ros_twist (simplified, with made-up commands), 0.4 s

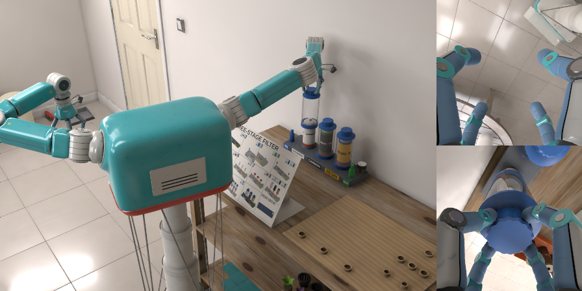R 285 -767 332, 1 0 -100, -6 100 0, 41, tips 0 -26 122, 27 0 122, 0 29 122, -28 0 122. L 355 294 346, 0 0 -100, -9 -100 0, 80, tips 0 46 123, 47 0 123, 0 -47 123, -46 0 123. Base. Camera -1408 338 1259, 80 -30 -52, -38 -92 -5

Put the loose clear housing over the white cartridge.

right_twist: {linear: {x: 0.001, y: -0.002, z: -0.178}, angular: {x: 0.00, y: 0.00, z: 0.00}}
right_gripper: {position: 0.027}
right_thumb: {thumb_x: 0.000, thumb_y: 0.000, thumb_z: 0.000}
right_index: {index_x: 0.000, index_y: 0.000, index_z: 0.000}
right_middle: {middle_x: 0.000, middle_y: 0.000, middle_z: 0.000}
right_ring: {ring_x: 0.000, ring_y: 0.000, ring_z: 0.000}
left_twist: {linear: {x: 0.000, y: 0.000, z: 0.000}, angular: {x: 0.00, y: 0.00, z: 0.00}}
left_gripper: {position: 0.080}
left_thumb: {thumb_x: 0.000, thumb_y: 0.000, thumb_z: 0.000}
left_index: {index_x: 0.000, index_y: 0.000, index_z: 0.000}
left_middle: {middle_x: 0.000, middle_y: 0.000, middle_z: 0.000}
left_ring: {ring_x: 0.000, ring_y: 0.000, ring_z: 0.000}
cmd_vel: {linear: {x: 0.000, y: 0.000}, angular: {z: 0.000}}
